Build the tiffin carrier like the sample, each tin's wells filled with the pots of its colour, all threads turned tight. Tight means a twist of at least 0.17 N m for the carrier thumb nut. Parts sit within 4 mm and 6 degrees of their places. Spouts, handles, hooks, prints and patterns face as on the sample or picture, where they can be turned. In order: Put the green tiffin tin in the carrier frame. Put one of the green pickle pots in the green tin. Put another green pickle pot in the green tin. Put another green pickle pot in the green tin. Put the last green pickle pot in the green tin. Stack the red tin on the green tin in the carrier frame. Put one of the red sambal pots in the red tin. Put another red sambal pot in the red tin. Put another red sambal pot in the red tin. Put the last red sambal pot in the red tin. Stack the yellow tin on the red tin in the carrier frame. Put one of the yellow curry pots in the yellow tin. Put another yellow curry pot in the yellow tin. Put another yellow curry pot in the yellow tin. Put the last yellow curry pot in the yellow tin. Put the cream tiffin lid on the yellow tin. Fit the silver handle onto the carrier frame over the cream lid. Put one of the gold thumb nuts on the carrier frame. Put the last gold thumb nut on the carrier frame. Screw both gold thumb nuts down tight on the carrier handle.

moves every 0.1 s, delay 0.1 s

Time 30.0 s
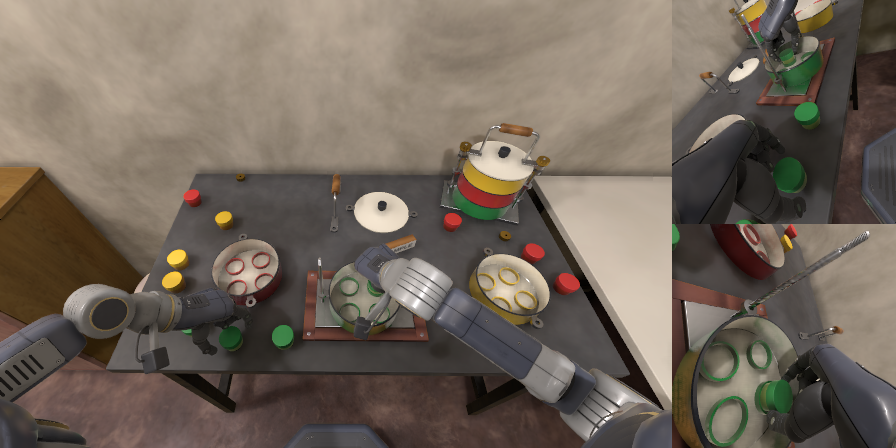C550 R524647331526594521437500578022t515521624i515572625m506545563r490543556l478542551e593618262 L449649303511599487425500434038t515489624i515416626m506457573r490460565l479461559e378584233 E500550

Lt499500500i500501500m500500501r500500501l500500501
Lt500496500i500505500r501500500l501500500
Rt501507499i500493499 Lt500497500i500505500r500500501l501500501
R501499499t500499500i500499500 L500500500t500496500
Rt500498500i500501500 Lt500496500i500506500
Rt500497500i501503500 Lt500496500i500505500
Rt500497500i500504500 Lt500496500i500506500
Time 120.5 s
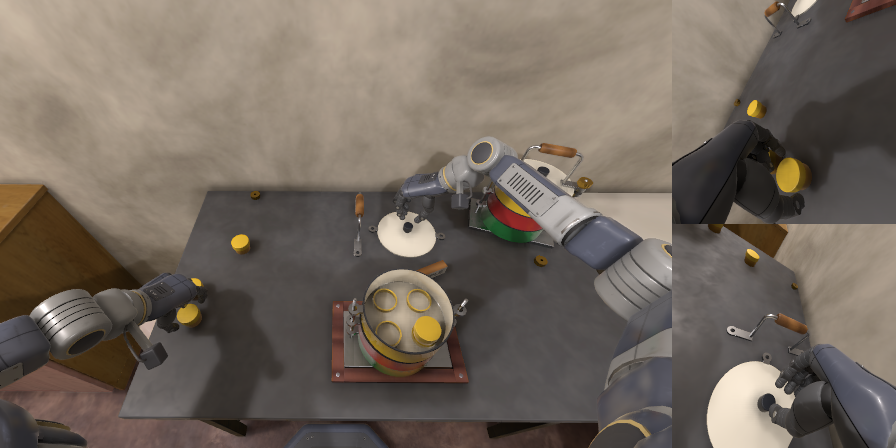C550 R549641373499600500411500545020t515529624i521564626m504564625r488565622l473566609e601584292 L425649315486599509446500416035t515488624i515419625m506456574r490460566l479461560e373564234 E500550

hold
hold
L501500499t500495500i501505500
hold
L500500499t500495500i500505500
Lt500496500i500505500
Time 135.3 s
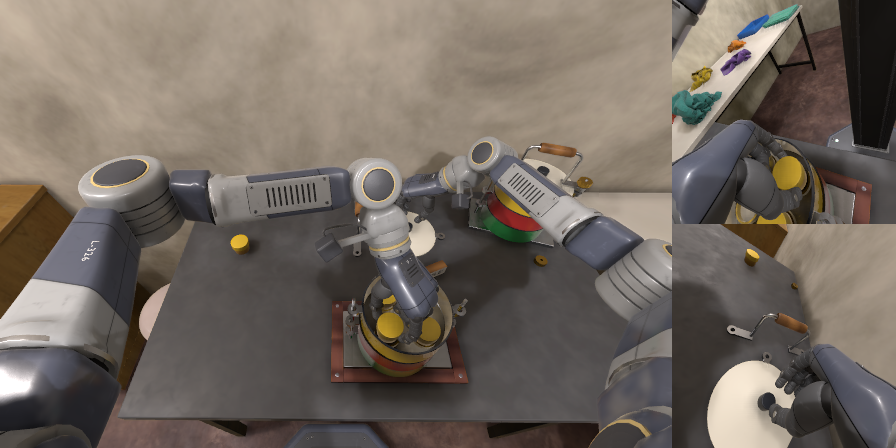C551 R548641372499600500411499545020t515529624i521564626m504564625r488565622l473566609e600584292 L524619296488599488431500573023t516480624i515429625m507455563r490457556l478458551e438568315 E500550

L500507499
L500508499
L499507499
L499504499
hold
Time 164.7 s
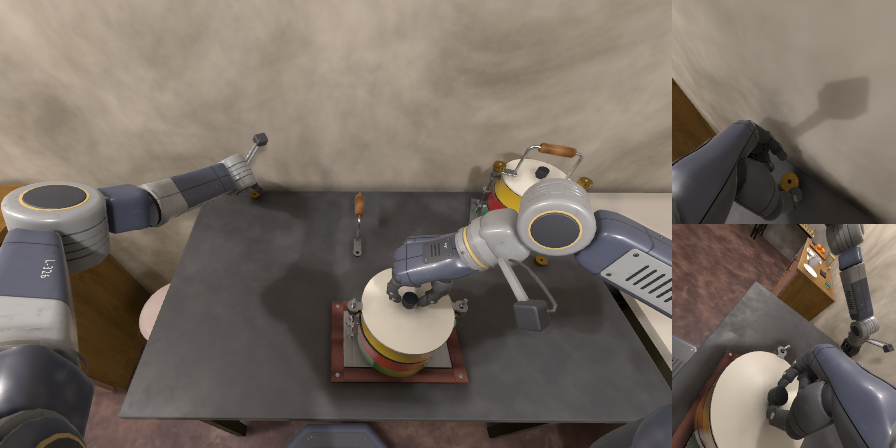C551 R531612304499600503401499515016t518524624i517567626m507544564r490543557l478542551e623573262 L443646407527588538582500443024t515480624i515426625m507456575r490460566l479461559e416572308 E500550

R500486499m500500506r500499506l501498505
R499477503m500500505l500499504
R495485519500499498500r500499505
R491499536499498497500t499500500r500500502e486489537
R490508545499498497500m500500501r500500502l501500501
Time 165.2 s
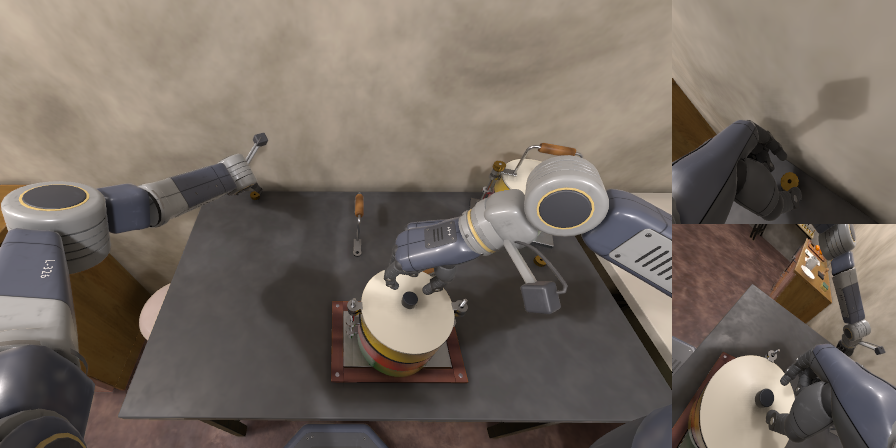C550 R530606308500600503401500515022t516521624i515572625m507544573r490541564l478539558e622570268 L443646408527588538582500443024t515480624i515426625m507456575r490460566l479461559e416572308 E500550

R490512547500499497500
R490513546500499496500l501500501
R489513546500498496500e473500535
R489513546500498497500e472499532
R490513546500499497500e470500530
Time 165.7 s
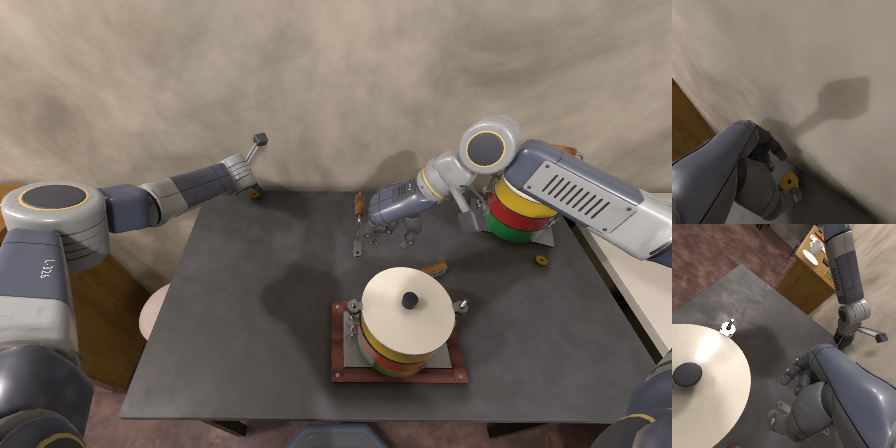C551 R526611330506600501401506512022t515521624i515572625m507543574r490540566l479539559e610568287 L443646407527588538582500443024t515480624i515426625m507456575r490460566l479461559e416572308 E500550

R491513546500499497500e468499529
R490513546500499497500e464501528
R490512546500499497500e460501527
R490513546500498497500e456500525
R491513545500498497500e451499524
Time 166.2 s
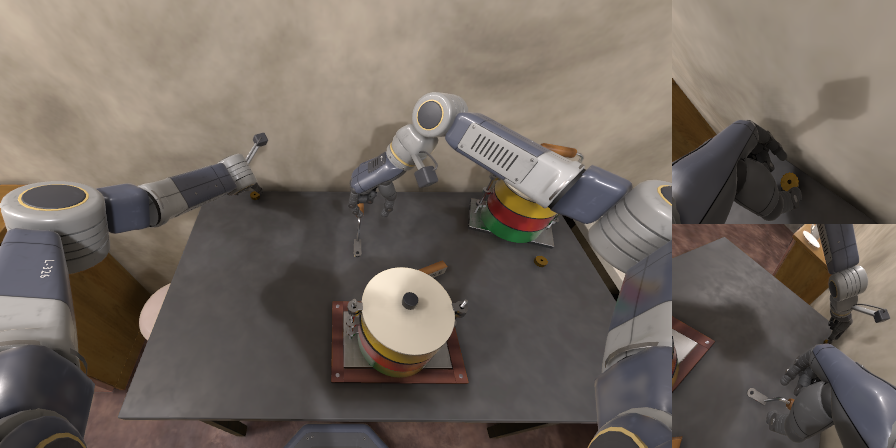C551 R520619358513599499401513509022t515521624i515572625m507543574r490541566l479539559e592568303 L443646407527588538582500443024t515480624i515426625m507456575r490460566l479461559e416572308 E500550

R491512543500499497500e447498520
R493511533501500497500
R496511521501500498500
R499508509
hold
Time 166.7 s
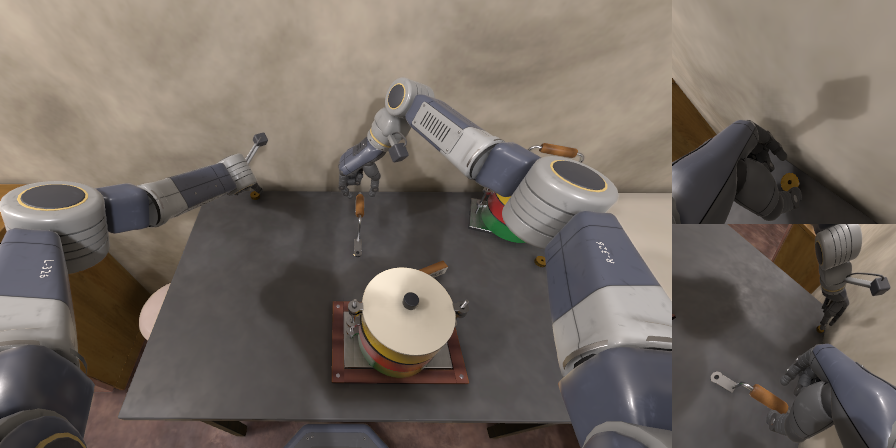C551 R517626378518598498402518507022t515521624i515572625m507543574r490541566l479539559e568568312 L443646407527588538582500443024t515480624i515426625m507456575r490460566l479461559e417571307 E500550

R502499499
hold
R501500499
R501508498
R501517497
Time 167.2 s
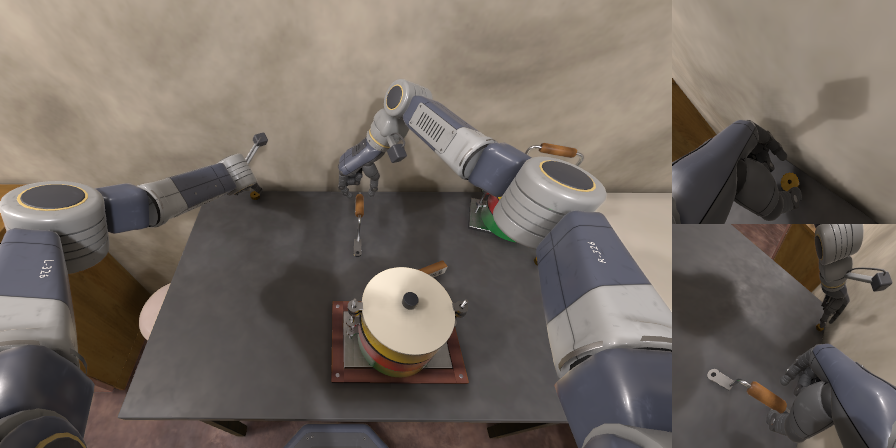C551 R517627379518598499402518507022t515521624i515572625m507543574r490541566l479539559e567568313 L443646407527588538582500443024t515480624i515426625m507456575r490460566l479461559e416572308 E500550

R501521497
R500518498
R500511498
hold
hold
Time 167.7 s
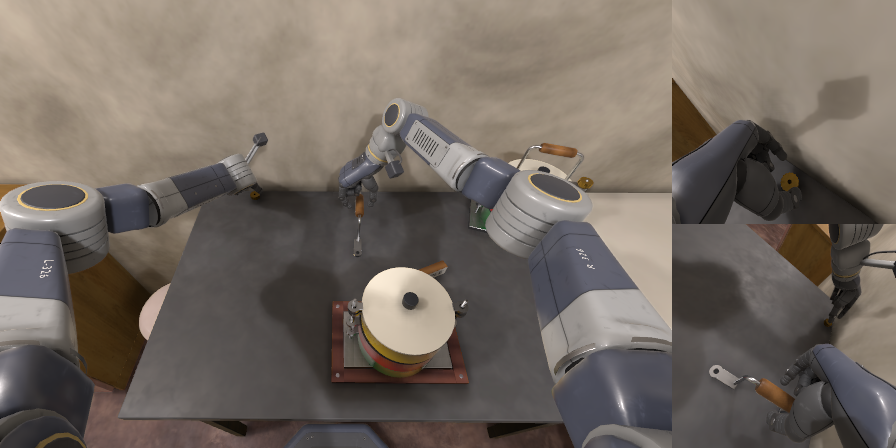C551 R517636379518598498402518507022t515521624i515572625m507543574r490541566l479539559e566573312 L443646407527588538582500443024t515480624i515426625m507456575r490460566l479461559e416572308 E500550

R501499498
hold
hold
hold
R501499498
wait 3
Rt500505500i500496500
R501500498
Rt500505500i500496500
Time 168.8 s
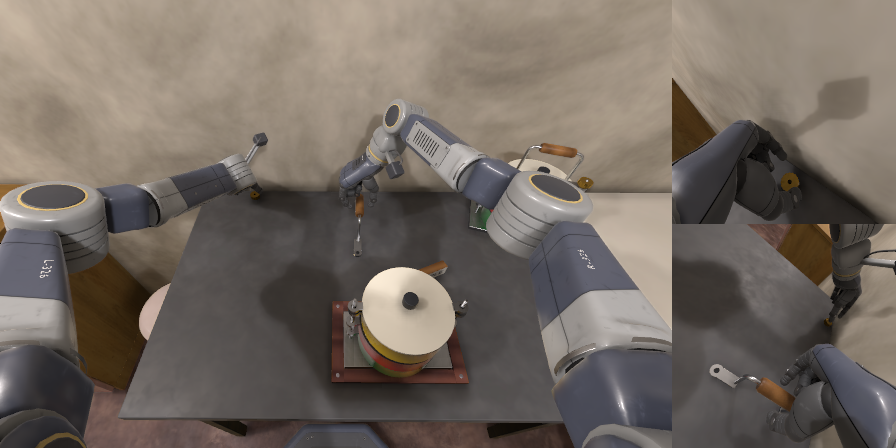C551 R517636379518598499402518507021t515522624i515572625m507543574r490541566l479539559e566573312 L443646407527588538582500443024t515480624i515426625m507456575r490460566l479461559e416571308 E500550

Rt500505500i500496500
Rt500504500i500496500
Rt500504500i500496500
R500499498t500504500i500496500
Rt500504500i500496500
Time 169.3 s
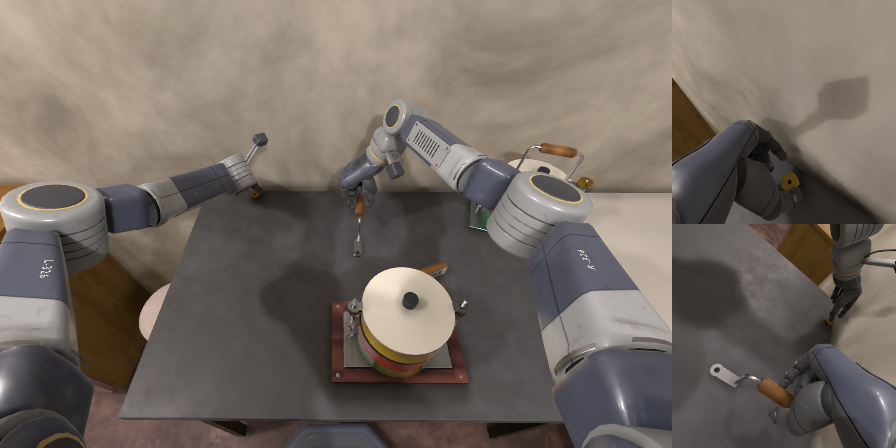C551 R517636379518598499402518507010t515529624i515565625m507543574r490541566l479539559e566573312 L443646407527588538582500443024t515480624i515426625m507456575r490460566l479461559e416571308 E500550

Rt500502500i500495500
R500498498t500509497i501491497r500500499l500500499
R500489498t502520493i503481493m500500497r500500497l500500497
R501478497501501500500t503529488i505474488
R503472488501506500500t503527489m500500497r500500497e524486498
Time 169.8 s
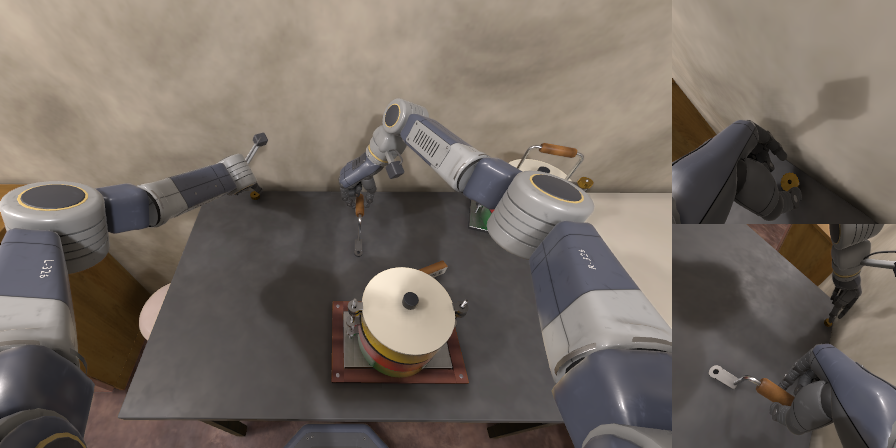C551 R517635379518598499402518507006t515532624i515562625m507544573r490541565l479539558e567572312 L443646407527588538582500443024t515480624i515426625m507456575r490460566l479461559e416572307 E500550

R505472478500512500500t503528489i505474489m500500497r500500497l501501498
R507475471500516500500t503527489m500500497l501501498
R507477468500518500500m500500497r500500497l501501498
R507478467500518501500m500500497r500500497l500500498
R506478467499518501500
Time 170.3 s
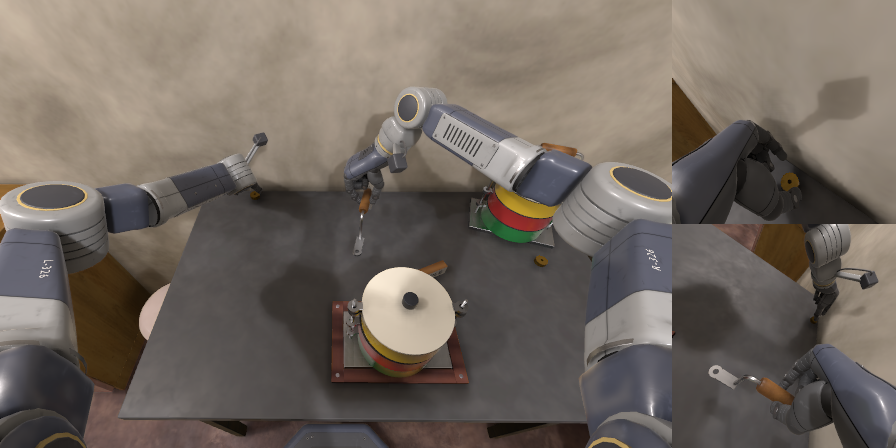C551 R519621368517598496406518529005t515533624i515562625m507544568r490540561l479540555e586566306 L443646407527588538582500443024t515480624i515426625m507456575r490460566l479461559e416571308 E500550

R506478467499518500500m500500497r500501497l500500498e526481485
R506479467499519500500e523477484
R506479467500519500500m500500497l500501498
R506479467500518500500
R506478468499518500500m500501498r499501499
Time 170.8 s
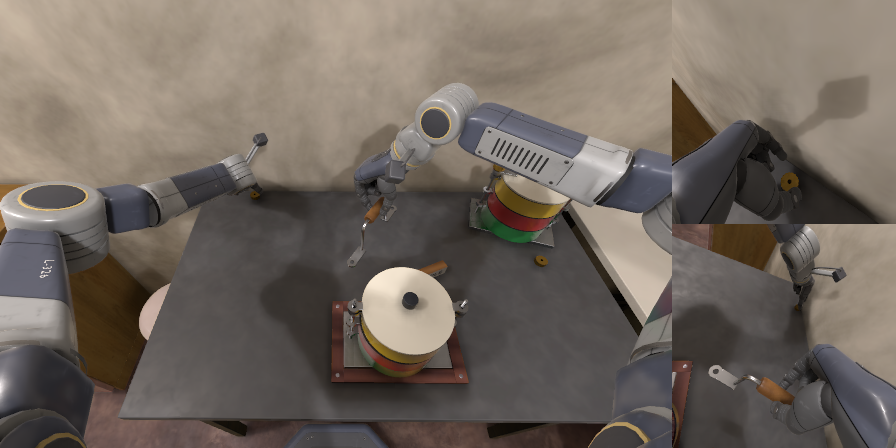C551 R523610350514599491421517559005t515533624i515562625m507544564r491541557l479541552e601555297 L443646407527588538582500443024t515480624i515426625m507456575r490460566l479461559e416572308 E500550

R507479468499519500500e513478485
R506479468499519500500e511475485
R506479467499518500500e509484487
R506479467500518500500e508498491
R506479468500518500500e505507496
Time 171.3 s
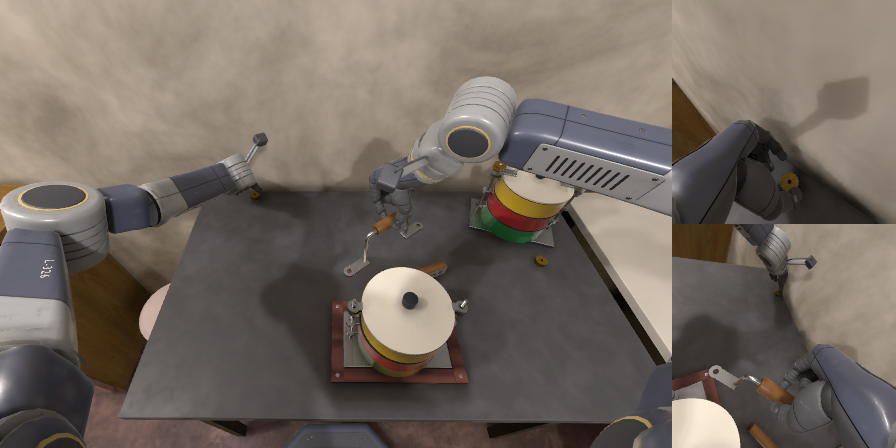C551 R525600335511598486443517580006t515533624i515562625m507545562r490542556l478541551e608544288 L443646407527588538582500443024t515480624i515426625m507456575r490460566l479461559e416572308 E500550

R507478468499519500500e502510500
R507478468499519500500e501503500
R506479468499518500500e497500503
R506479467499518500500e494502507
R506482467499518500500e492499508
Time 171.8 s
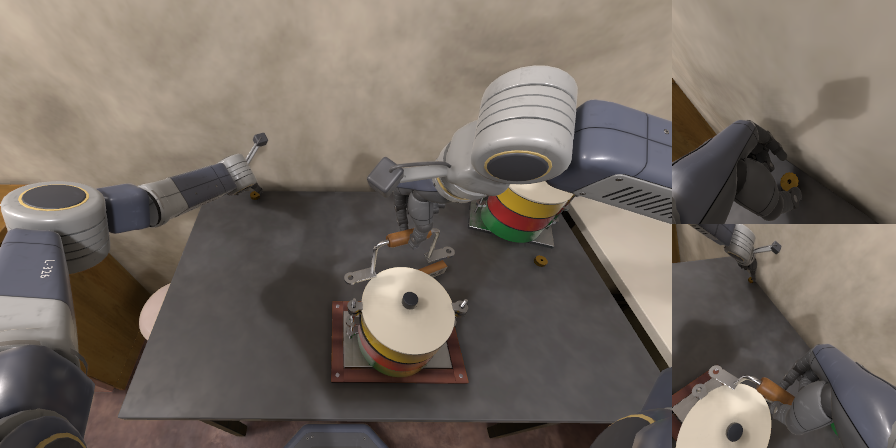C551 R529587316504599484477517596006t515533624i515562625m507545562r490542556l478541551e610546287 L443646407527588538582500443024t515480624i515426625m507456575r490460566l479461559e416572308 E500550

R506489470499517499500e491499510
R504503479499512499500e495499506
R501515488499506500500e499501501
R500513495
hold
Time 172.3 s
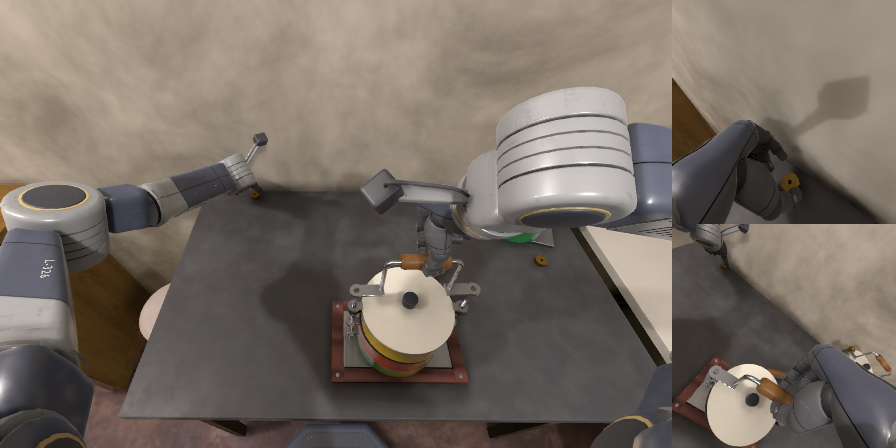C551 R531586304500599483501517599006t515533624i515562625m507545562r490542556l478541551e608546289 L443646407527588538582500443024t515480624i515426625m507456575r490460566l479461559e416572308 E500550

hold
R499499498
hold
R500500499 L500500498
R500505498501501500500e502498498 L500507498
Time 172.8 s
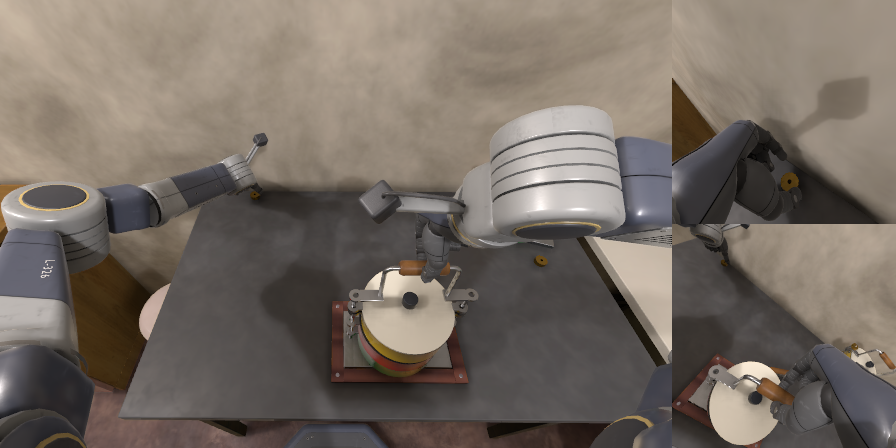C551 R531587303500598483501517598006t515533624i515562625m507545562r490542556l478541551e608546289 L443646407527588538582500443024t515480624i515426625m507456575r490460566l479461559e416572308 E500550

R499509497502502501500e502495496 L500515498
R499510498e502498497 L500517498
R500509499e502501498 L500514498
R500510499e502502499 L500508499
R500510498e502499498
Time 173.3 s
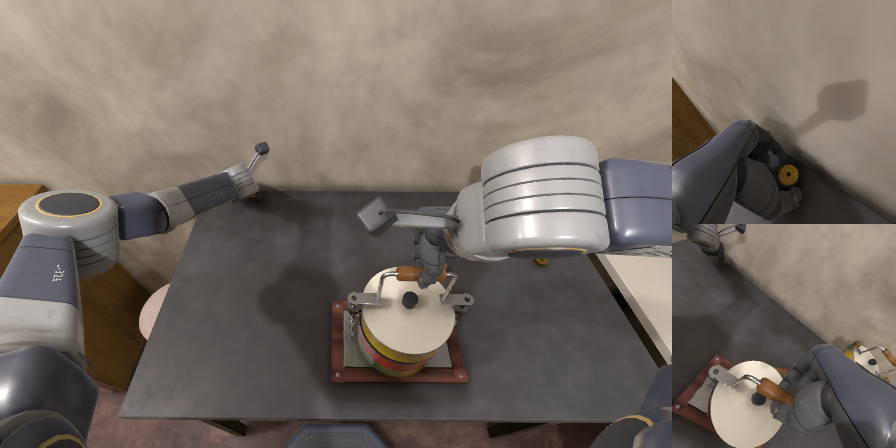C551 R531592303499599484503516599006t515533624i515562625m507545562r490542556l478541551e609545288 L443653407527588538582500443024t515480624i515426625m507456575r490460566l479461559e418575308 E500550

R500510498e502499498
R500510499 Lt500500501
R500507499
hold
hold
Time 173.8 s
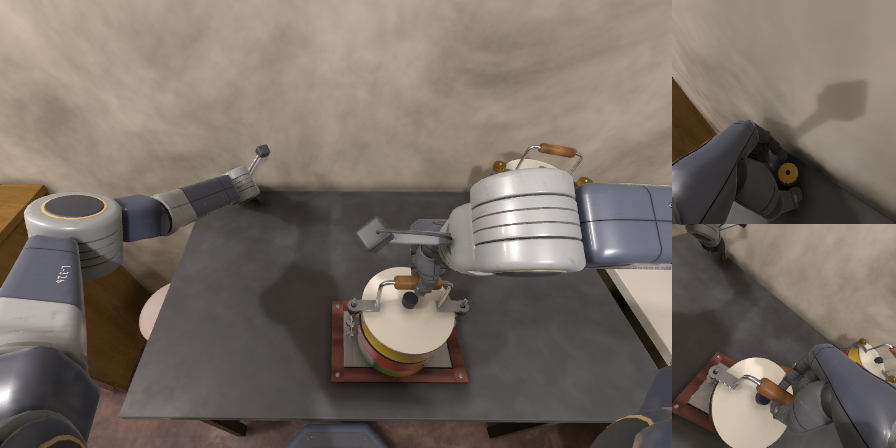C551 R531597303499599484503516599006t515533624i515562625m507545562r490542556l478541551e609546288 L443654407527588538582500443024t515480624i515426625m507456575r490460566l479461559e419576308 E500550

hold
Rt501514496i502486496 Lt500494500i500504501
R500499499t500501500i500499500 L500499499
Rt500498500i500501500 Lt500494499i500505500
Rt500497500i500502500 Lt500494500i500507500
Rt500497500i500503500 Lt500495500i500507500
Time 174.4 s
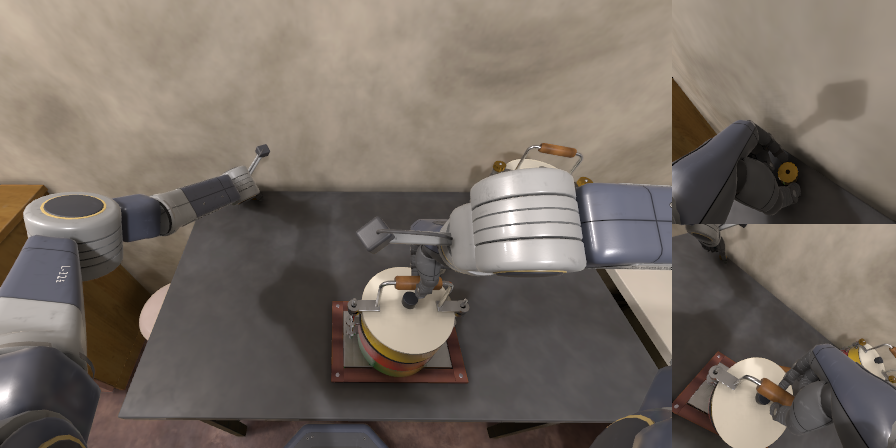C551 R531597303499599484503516599008t515531624i515564626m507545562r490542556l478541551e609546288 L443654407527588538582500443017t515475625i515430626m507456575r490460566l479461559e419576308 E500550

Rt500492500i500508500m500500502r500499502l500499501 Li500506500
Ri500507500m500498507r500497503l501497503 Lt500498499i501504499
R500497500i500504500m500498508r500499506l500498505 Lt500493498i501508498m500500498r500500499l500500499
R500485500m499499507l500499503e499500501 Lt500491497i501509497m500500497r500500497l500500497
R504473503501499500500m499500505r500500503l500500502e502500497 L500497498t500494498i500505498
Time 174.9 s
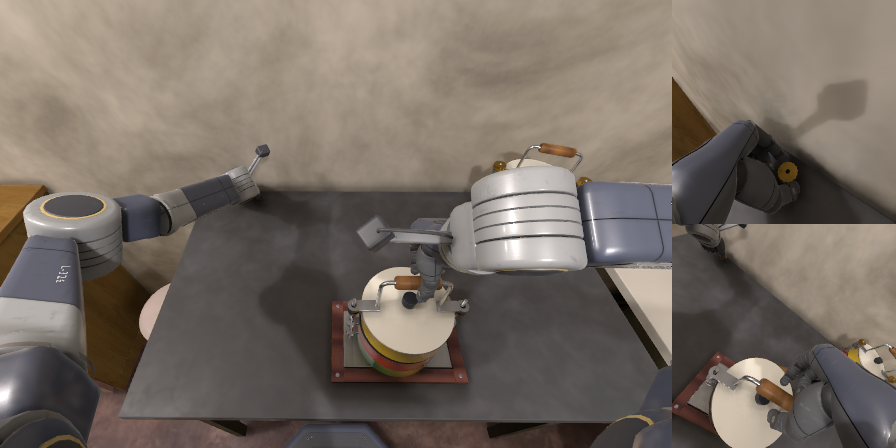C551 R531596303499599484503516599019t515523624i515571626m507543568r490540560l479539554e609545288 L443654407527588538582500443012t515473625i515435626m507456574r490460566l479461559e419576308 E500550

R517474514501497500500r500500502l501500502 L502486496500501500500m500500497r500500497
R531481526502495500500r500500502 L505475491500503500500i501505499m500500497r500500497l500499498
R539491532502493501500m500501502r500500502 L513474478500509500500m500500497
R541500533503493501500r500500502l500500502 L522478465500515500500m500500497r500499498l500499498e471480487
R538514531503493500500r500500502 L525480460500517500500t501494499i501507498m500500497r500499498e472480485
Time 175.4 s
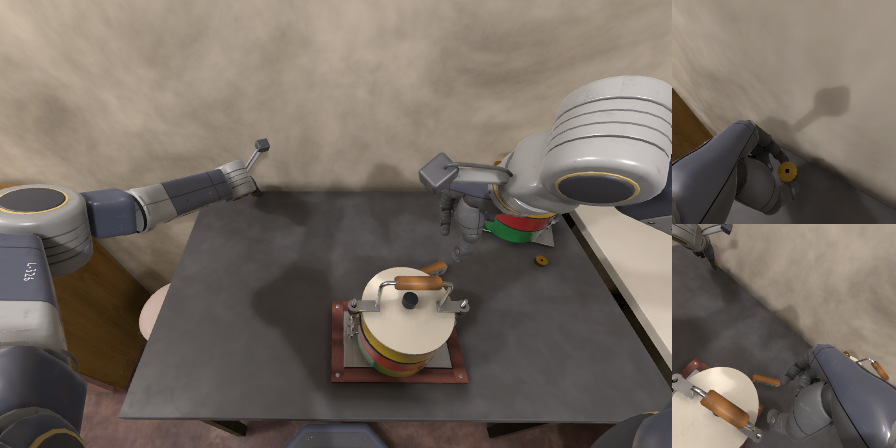C551 R543586313499599486496514599020t515522624i515571626m506543573r490540564l479539557e618552276 L446646402529588536578500438012t515472624i515434625m507456569r490460561l479460555e412571306 E500550

R534526529503493500500e511539473 L525481459500518500500t501493499i501508498m500500497l500499498e476482484
R530534526503493500500e506542475 L525482459500518500500t501491499i501509498m500500497r500499498l500499498e479483485
R528537525504493500500l501500501 L526482459500518499500t501490498i501509498m500500497r500499498l500499498e481483485
R528538524503493500500 L527482459499518499500t501489497i502511497r499499498l500499498e484483488
R528539523503493500500 L527482459499519500500t501488497m500499498r499499498e487483488
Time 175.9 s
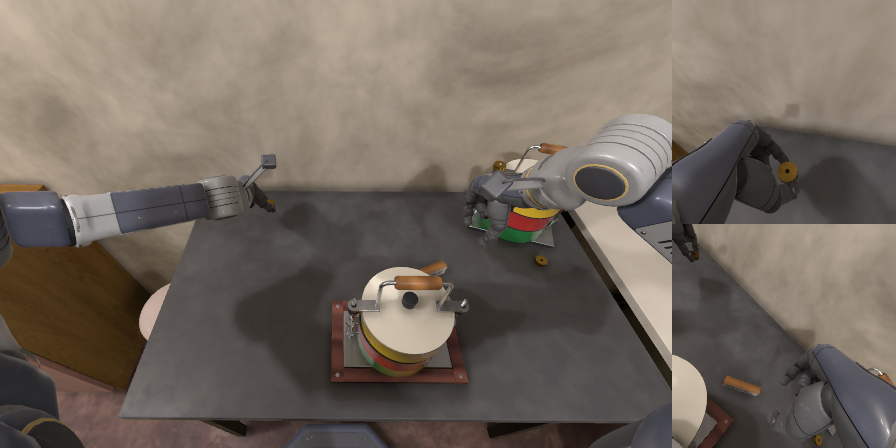C551 R563602330500600492482508598020t515522624i515571626m506544574r490540566l479539559e624572260 L461635378540588524552500414012t515472624i515435625m507456564r490458558l478459552e398561298 E500550

R527539524503493500500 L527481459500519500500t501489497e491482490
R527539524503493500500 L526482459500518499500e493480491
R528538524503493500500 L526482460500518499500e495480492
R528538524504493500500 L526482460500518500500e496480493
R527538524503493500500 L526482459499518500500e500479495
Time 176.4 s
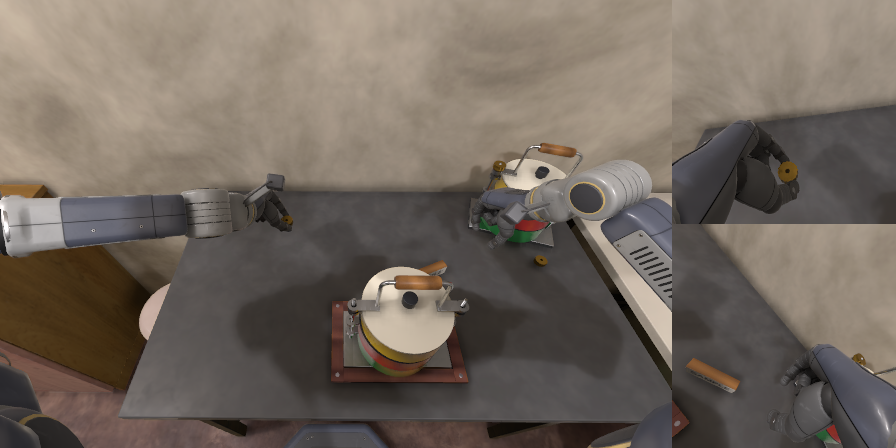C550 R579623344500600496469504595020t515522624i515571626m506544574r490540566l479539560e622585253 L475625356546588510520501402012t515472624i516435625m507455563r490457557l478458551e393551292 E500550

R526537522503494500500 L526481460499518499500e501476495
R519532517503495500500 L526481460500518499500e500483495
R512524511 L526482459500518500500e496497495
R505512504501498499500 L526482459500518500500e497502497
R501503500 L526482460500518500500e499502500
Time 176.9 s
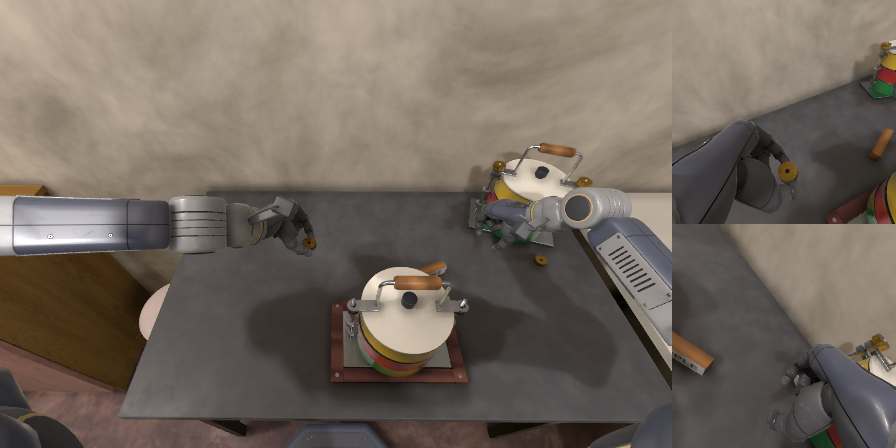C551 R590640354500600500461500592020t515522624i515571626m506544574r490540566l479539560e618593255 L490615333546589494486500401012t515472624i516435625m507455563r490457557l478458551e392543289 E500550

L527481460500518499500e503503503
L527481459499518499500e504502505
L527482460499517500500e509496509
L525484462500516500500e509502511
L519495471500513500500e509510512
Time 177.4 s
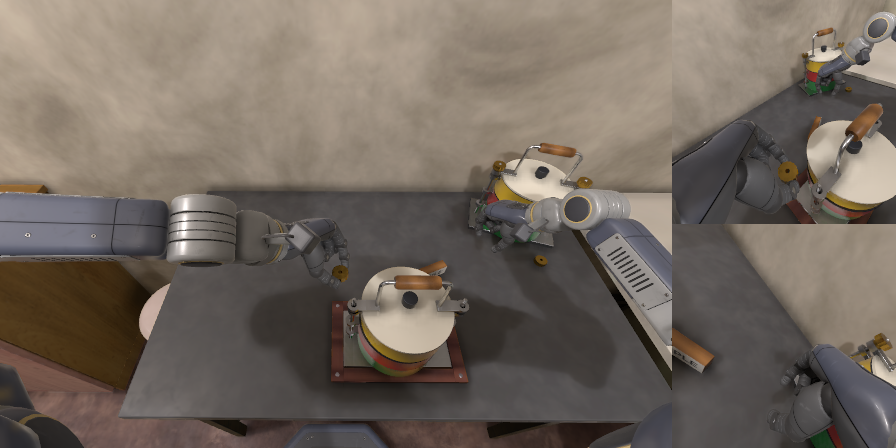C550 R590640354500600500461500592020t515522624i515571626m506544574r490540566l479539560e618593255 L504605311542589479455500411012t515472624i516435625m507455563r490457557l478458551e393543291 E500550

L511505482500508500500
L504506492500504499500
hold
R499499499
Lt501492498i500508498r500499499
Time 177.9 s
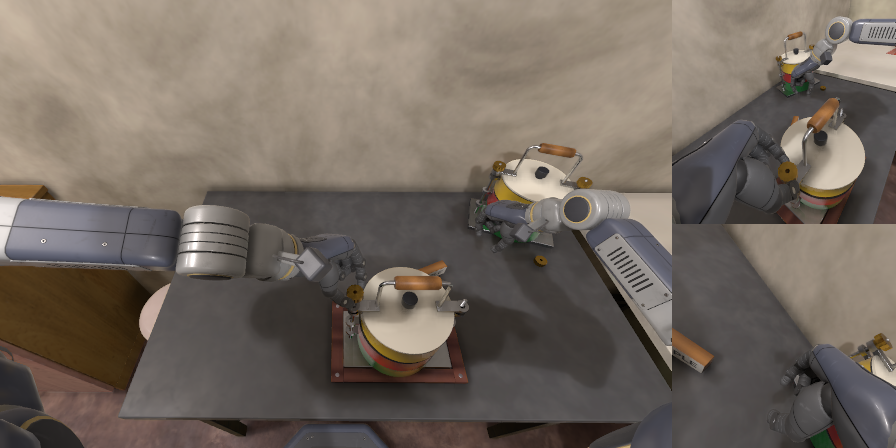C550 R590641354500600500461500592020t515522624i515571626m506544574r490540566l479539560e618593255 L508606304540588475446500416012t515472624i516435625m507455563r490457557l478458551e396547294 E500550

Lt501495499i500505499m500500501r501500500
Lm500501502r500500501l501501501
R499499500 Lm499501503r500501502l501501502
R498498500 L499500499r500501502
hold
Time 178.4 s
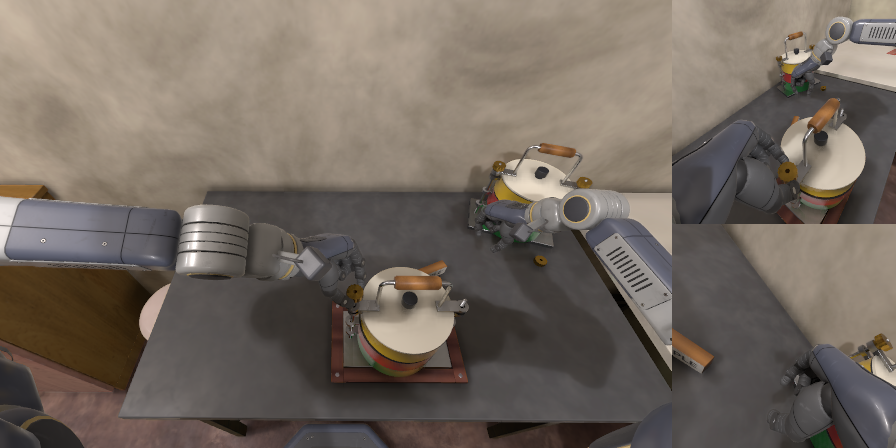C550 R590641354500600500461500592020t515522624i515571626m506544574r490540566l479539560e617593255 L508606305540588475446500416012t516472624i515434626m506456565r490458558l479459553e396547294 E500550

R499499499 L499500499
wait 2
L499503498
L499507498
L499509498
L499508499
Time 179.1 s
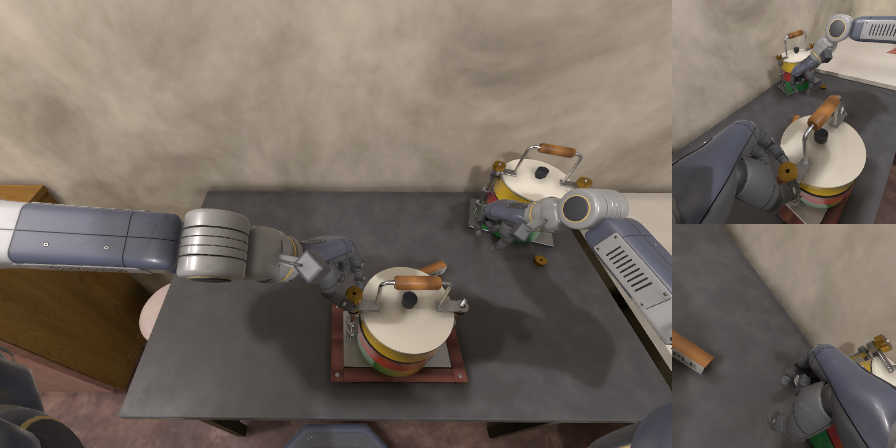C550 R589640354500600500461500592020t515522624i515571626m506544574r490540566l479539560e617593255 L508608304540588475446500416012t516472624i515434626m506456566r490458559l479459553e396549295 E500550

L499508498
L500508498
hold
L499501499
Lt500495499m500500501r500500501
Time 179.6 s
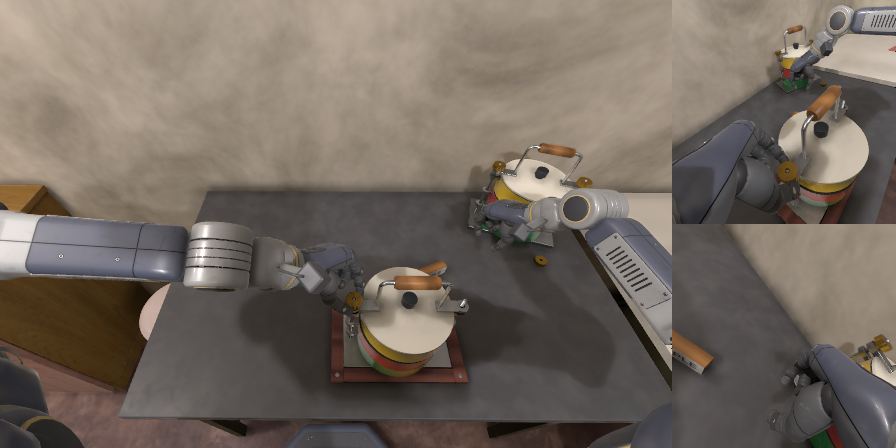C550 R589640354500600500461500592020t515522624i515571626m506544574r490540566l479539560e617593255 L508612304540588475446500416012t516472624i515434626m506456566r490458559l479459553e396553295 E500550

hold
Lt499496499i500504499
Lt500499500i500501500r500500499
L499499499t500501500i500499500m500500499
Lt500502500i500498500
Lt500504500i500497500
Lt500505500i500496500
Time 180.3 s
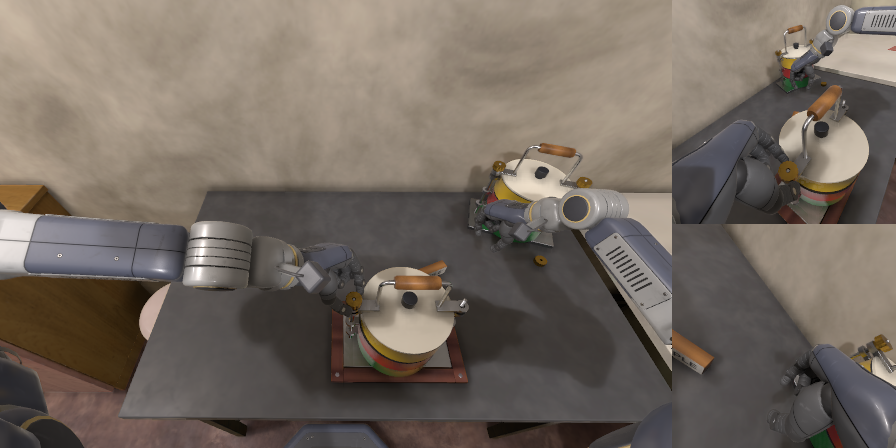C550 R589640354500600500461500592020t515522624i515571626m506544574r490540566l479539560e617593255 L508612304540588475446500416014t516473624i515432626m506456565r490458559l479459553e395553295 E500550

Lt500506500i500494500m500499503r500501503l500501502
Lt499505500m500500506r500502503l500500503
L500498499t499503500m500500506r500502504
L499487499m500500505r500501503l500500503e501484498
L496478502500499502500
